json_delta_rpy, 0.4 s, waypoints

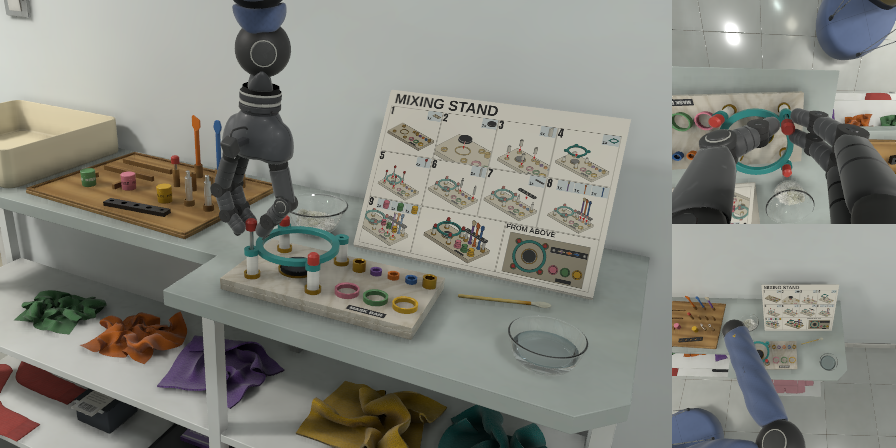R 662 -368 117, -3 6 -100, -34 94 7, 12, tips 0 -17 176, 15 18 177, -15 18 177. Base. Camera 133 -1138 518, 62 68 -40, 75 -66 3

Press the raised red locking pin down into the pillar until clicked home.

{"arm": {"position": {"x": 0.0, "y": 0.0, "z": 30.0}, "grip": 0.10, "thumb": {"thumb_x": 0.0, "thumb_y": -3.0, "thumb_z": 1.0}, "index": {"index_x": 0.0, "index_y": 0.0, "index_z": 1.0}, "middle": {"middle_x": 0.0, "middle_y": 1.0, "middle_z": 1.0}}}
